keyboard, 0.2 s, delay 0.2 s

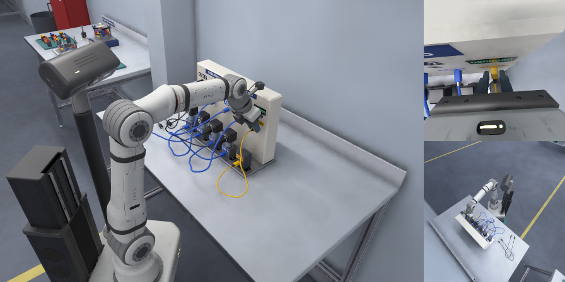R 154 634 971, 39 87 30, 62 -1 -79, 23. Base. Camera 811, 0 58 81, 100 0 0

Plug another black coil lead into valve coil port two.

> a7 r16 s7 e2 z6
